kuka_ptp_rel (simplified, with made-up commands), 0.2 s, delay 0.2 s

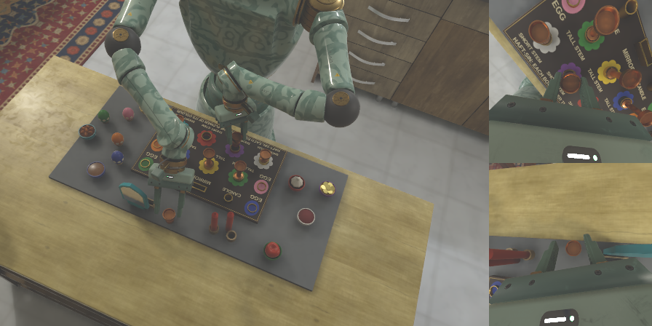R joints 92 -2 -98 58 -147 62 45, 695 62 83, 61 17 -77, 26 -97 -1, 49. L joints 98 32 -104 129 104 -114 2, 402 138 86, 19 19 -96, 70 -71 0, 34. Torso joints 225. Base. Camera 1069 330 1096, -50 -12 -86, -37 92 9

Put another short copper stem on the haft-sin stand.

R: PTP_REL {A1 -1.64, A2 -0.44, A3 -0.22, A4 -1.51, A5 -0.78, A6 -1.57, A7 0.56}
L: PTP_REL {A1 -1.12, A2 -0.12, A3 -0.40, A4 -0.54, A5 -1.54, A6 0.39, A7 -0.30}
L: GRIP(31.1)
